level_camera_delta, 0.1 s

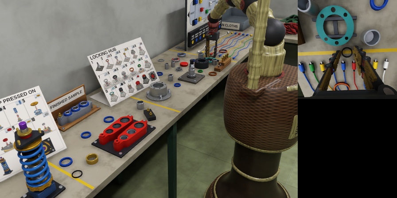R 433 778 2084, -1 100 -1, -81 0 58, 43. Base. Camera 799, -2 48 88, 100 5 0

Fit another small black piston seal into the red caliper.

R501503499500501500469 B500500500
